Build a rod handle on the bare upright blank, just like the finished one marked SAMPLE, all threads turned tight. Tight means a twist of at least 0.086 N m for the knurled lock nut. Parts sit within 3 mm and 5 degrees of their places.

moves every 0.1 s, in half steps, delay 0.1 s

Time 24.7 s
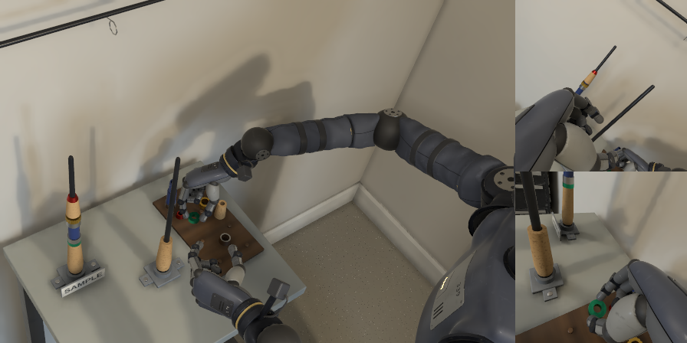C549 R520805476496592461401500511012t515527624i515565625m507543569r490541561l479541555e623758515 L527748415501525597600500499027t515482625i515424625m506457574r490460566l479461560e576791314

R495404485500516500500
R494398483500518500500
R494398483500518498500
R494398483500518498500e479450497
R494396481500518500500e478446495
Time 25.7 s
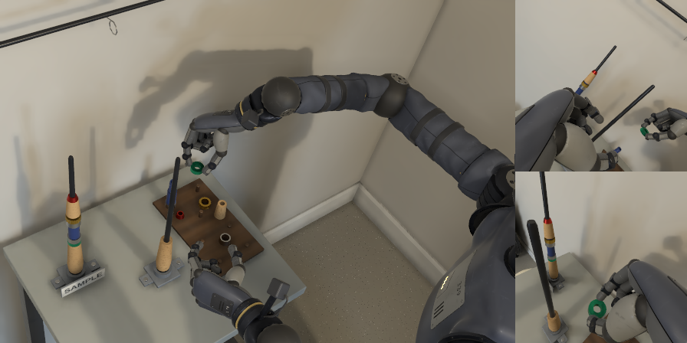C549 R516751466484592464409500542012t515527624i515565625m507543569r490541561l479541555e614733514 L527748415501525597600500499027t515482625i515424625m506457574r490460566l479461560e577791314

R488402466500518500500
R487408460502518500500
R484416456500518500500
R482432457500518500500e470446449
R485450462500514500500e478454456
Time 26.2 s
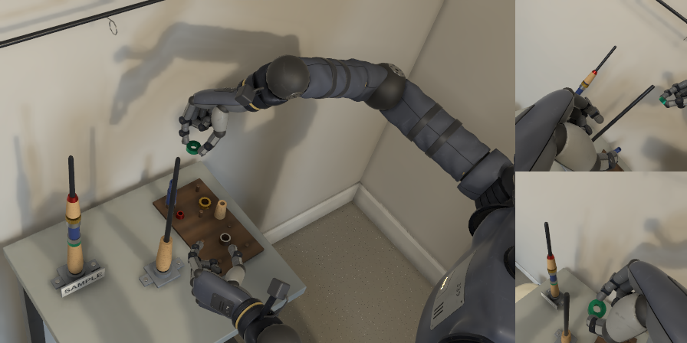C549 R512726456478592467418500557012t516527624i515565625m507543568r490541561l479540555e604717503 L527748415501525597600500499027t515482625i515424625m506457574r490460566l479461560e576791314

R490468474500510500500
hold
R500498498
hold
hold
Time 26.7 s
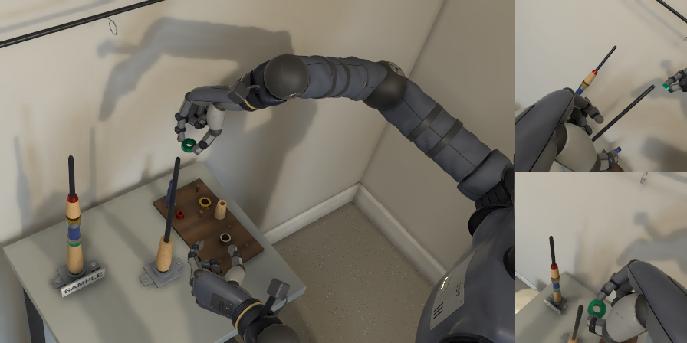C549 R510720452476592469422501562012t516527624i515565625m507543568r490541561l479540555e600710496 L527748415501525597600500499027t515482625i515424625m506457574r490460566l479461560e576791314

R491500490
R483500481
R483500479
R486500483
R491504490
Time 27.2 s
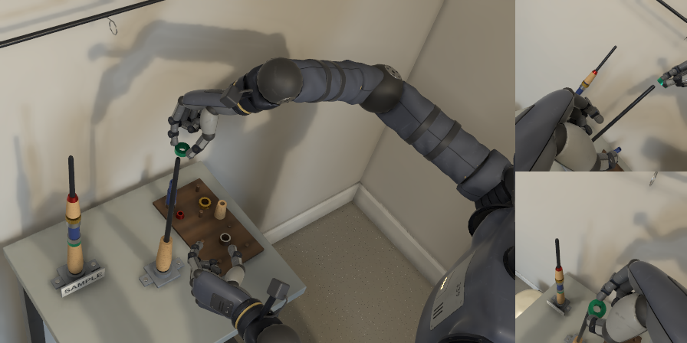C549 R507720448476592469422501562012t516527624i515565625m507543568r490541561l479540555e598710492 L527748415501525597600500499027t515482625i515424625m506457574r490460566l479461560e576791314

R497508497
R500512498
R500516500
R500520500
R500524500
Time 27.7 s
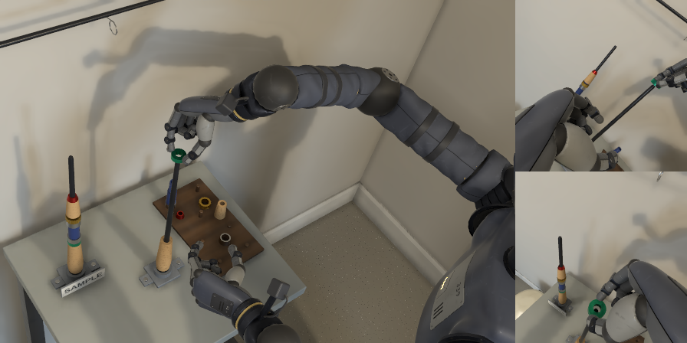C549 R506724447476592469422500562012t516527624i515565625m507543568r490541561l479540555e597711491 L527748415501525597600500499027t515482625i515424625m506457574r490460566l479461560e576791314

R500536500
R500554502
R500574502e502536516
R500590500e504540518
R500598500
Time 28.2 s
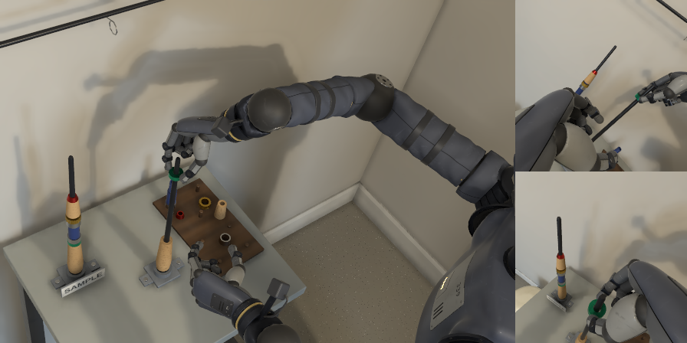C549 R506741447476592469422500562012t516527624i515565625m507543568r490541561l479540555e598721495 L527748415501525597600500499027t515482625i515424625m506457574r490460566l479461560e576792314

R502600500
R500600500
R500598500
R500600500e505550505
R502598500e505544503
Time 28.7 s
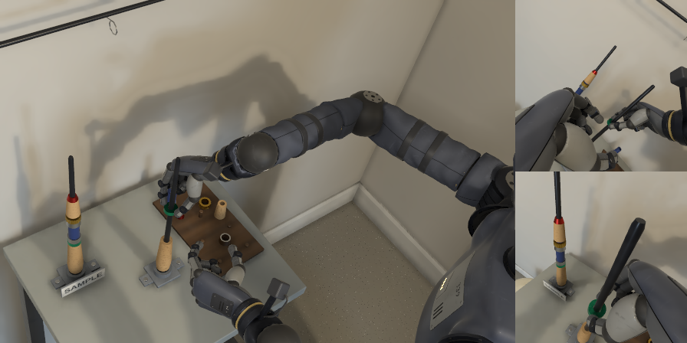C549 R506765447476592469422501562012t516527624i515565625m507543568r490541561l479540555e599733498 L527748415501525597600500499027t515482625i515424625m506457574r490460566l479461560e576792314

R502594500e507542503
R500584500
R500564502
R500544500
R500520500
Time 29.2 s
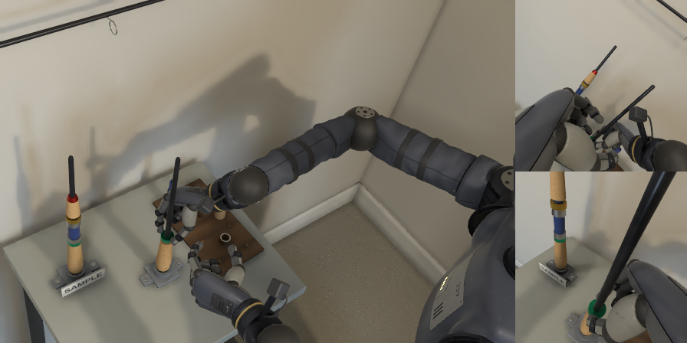C549 R506788447476592469422501562012t516527624i515565625m507543568r490541561l479540555e601745498 L527748415501525597600500499027t515482625i515424625m506457574r490460566l479461560e576791314

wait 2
R500502500
Rt500503500i501497500
Rt500501500i500499500
Rt500499500i500501500
Rt500498500i500502500
Rt500497500i500503500
Rt500496500i500503500
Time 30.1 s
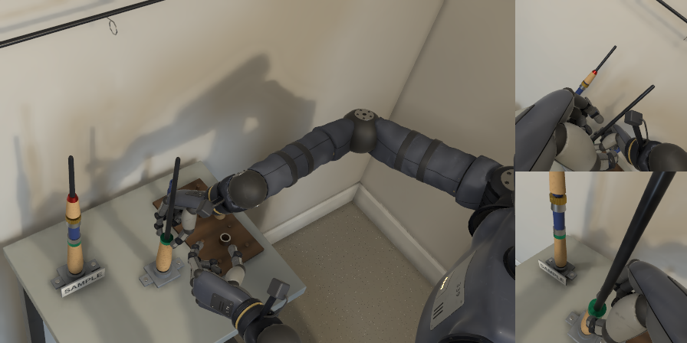C549 R506789447476592469422501562014t516526624i515567625m507543568r490541561l479540555e601746498 L527748415501525597600500499027t515482625i515424625m506457574r490460566l479461560e576792314

Rt500497500i500504500m500500502r500500502l500500501
Rm500499503l500500502
Rm500500504r500500502
Rm500500503r500500502l500500502
R503498503m499501502r500500502
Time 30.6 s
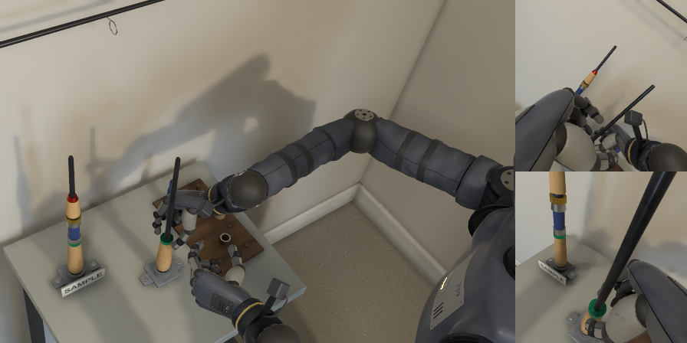C549 R506789447476592469422501562020t516522624i515571626m507543572r490541563l478540557e601746498 L527748415501525597600500499027t515482625i515424625m506457574r490460566l479461560e576792314

R512498518m499501502r500500502
R524500534l500499501
R527502547500504502500m500500501r500499501
R524502560498508502500r500499501e536502539
R513502575495516505500l501500501e538502539
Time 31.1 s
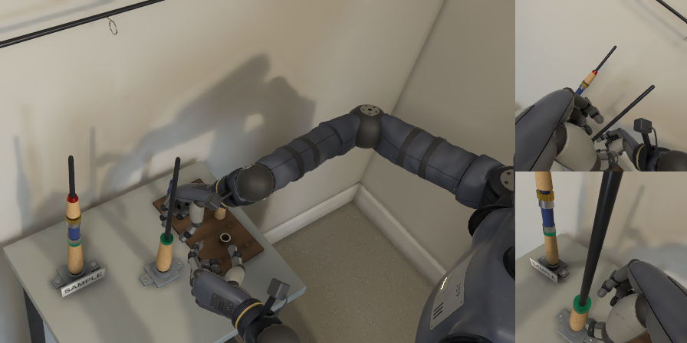C549 R510789454475592469422500563020t516522624i515572626m506544574r490541565l478540559e605747503 L527748415501525597600500499027t515482625i515424625m506457574r490460566l479461560e576791314

R503504587494522508500e539506536
R499506597492526508500e538508532
R498506601492526510500e538506530
R498508599494524510500
R499514593494526510500
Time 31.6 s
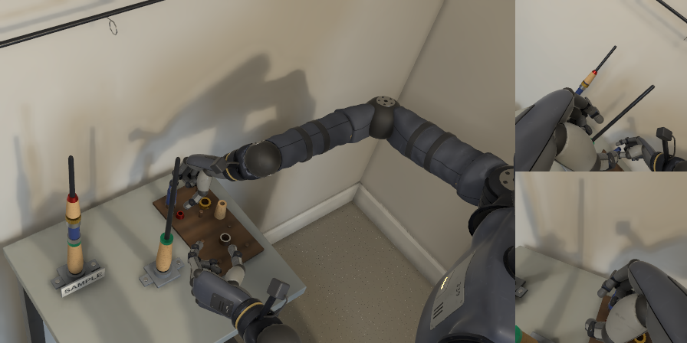C549 R511790478463588470437499577020t516522624i515572626m506543574r490540566l479540560e616748513 L527748415501525597600500499027t515482625i515424625m506457574r490460566l479461560e576791314

R499526568492528510500
R501538541492526510500
R500542518495520507500
R499544506499512504500
R500528498
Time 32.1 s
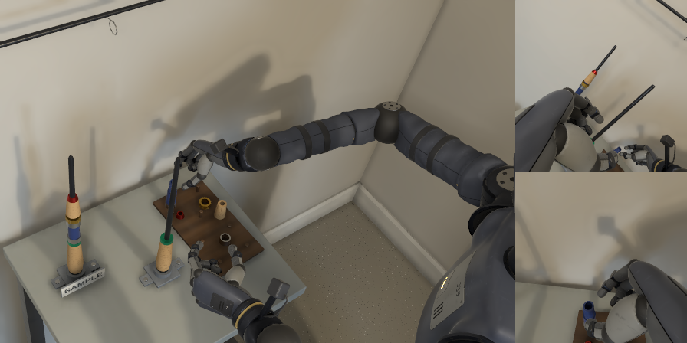C549 R511797494449582475456500590020t516522624i515572626m506543574r490540566l479540560e621754515 L527748415501525597600500499027t515482625i515424625m506457574r490460566l479461560e576791314

R502510498
R502500500500500500500
hold
R498500498
R491510496e490498494
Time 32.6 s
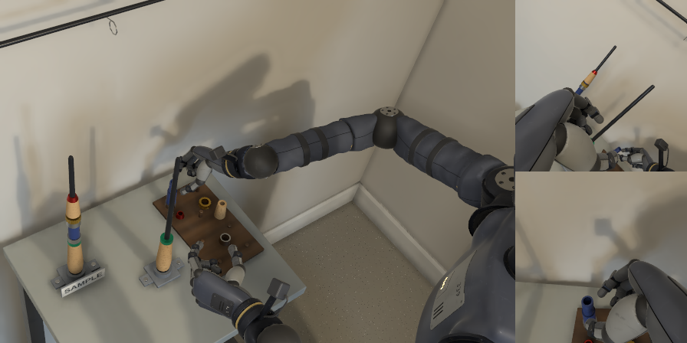C549 R511801494448582476457500591020t516522624i515572626m506543574r490540566l479540560e621757514 L527748415501525597600500499027t515482625i515424625m506457574r490460566l479461560e576791314

R486518493e485502489
R486524493e487508487
R488526492
R493524495
R498520500
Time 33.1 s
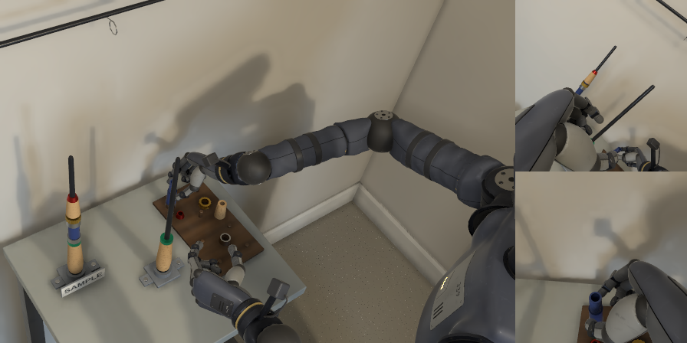C549 R508806492448582476457500590020t516522624i515572626m506543574r490540566l479540560e618758511 L527748415501525597600500499027t515482625i515424625m506457574r490460566l479461560e576791314

R500512500
hold
hold
hold
Rt500505500i500495500
hold
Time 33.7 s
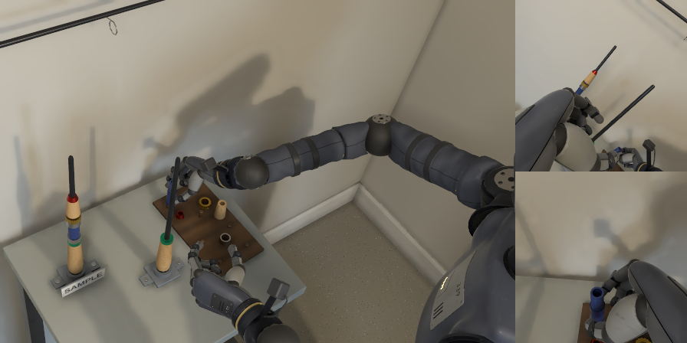C549 R507809492448582476457500590020t516522624i515572626m506543574r490540566l479540560e618759510 L527748415501525597600500499027t515482625i515424625m506457574r490460566l479461560e576791314

Ri499494500
Rt500504500i500494500
Rt499504500i500494500
Rt499504500i500493500
Rt499500500i500497499
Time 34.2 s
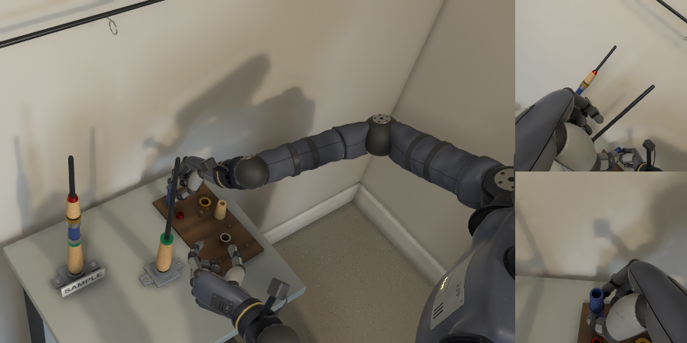C549 R507809492448582476457500590009t515529625i515563626m506543574r490540566l479540560e618759510 L527748415501525597600500499027t515482625i515424625m506457574r490460566l479461560e576791314

Rt500506498i501493497m500500499r500500499l500500499
Rt501512497i502488496m500500497r500500497l500500497
Rt502516496i502487496
R502490500t502515496m500500497r500500497l501500497
R502474500i503486496m500500497r500500497
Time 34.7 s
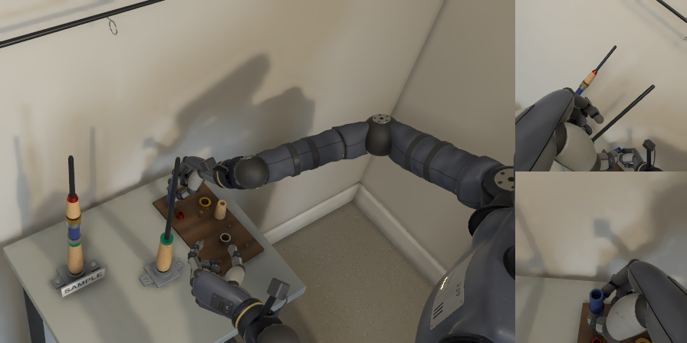C549 R507809492448582476457500590008t515530624i515561625m506544572r490540563l479540557e618759510 L527748415501525597600500499027t515482625i515424625m506457574r490460566l479461560e576791314

R500456500m500500497r500500497l501501498
R502444498m500500497r500500497l500500498
R507428494500496500500e504464518
R514416489500490500500i501486495m500500497r500501497l500500498e509458523
R521406483500488500500e514456524
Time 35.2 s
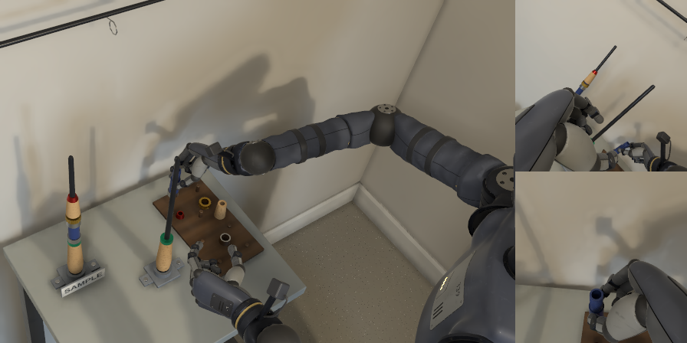C549 R508794491448582475456500590008t515530624i517561626m506544568r490540559l479540554e618754513 L527748415501525597600500499027t515482625i515424625m506457574r490460566l479461560e576791314

R524400480500486500500m500500497l500501498e513456522
R524398478500484500500e513454520
R521398475500484498500m500501498r499501499l500501499e507452515
R516398470500484498500e500450508
R510398465498484500500e492456500
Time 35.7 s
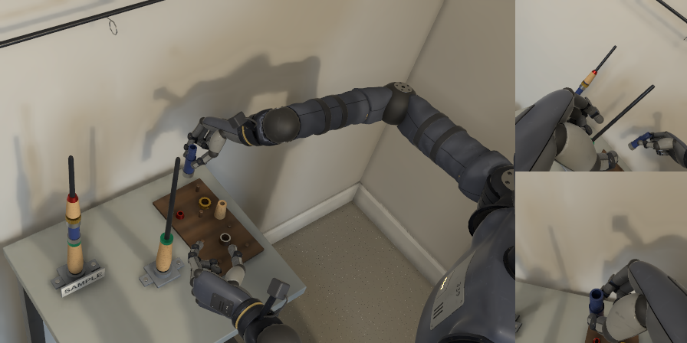C549 R515767485453582468444500583008t515530624i516561626m506545564r490541557l478541551e622742518 L527748415501525597600500499027t515482625i515424625m506457574r490460566l479461560e576792314

R505400458498484500500t503515495m500500499r500502499e487452495
R500402453500484500500
R497404449502486500500
R491406445500486500500
R489408443500486500500
